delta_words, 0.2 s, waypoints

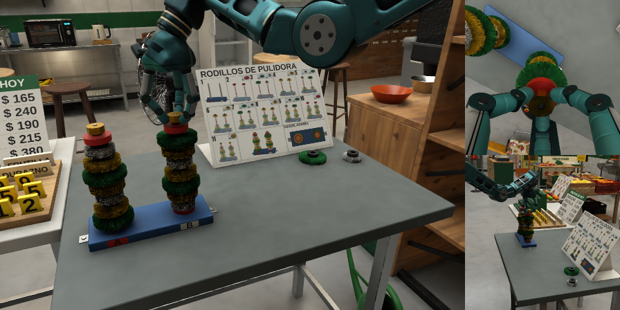R -119 207 633, 1 100 0, 92 -1 40, 24, tips 0 -21 152, 17 10 151, -18 10 151. Base. Camera 452, -1 42 91, 100 2 0

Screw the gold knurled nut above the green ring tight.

R left 1 up 2 near 1 cw 22 close 15t500520489i475485484m525485484 B500500500
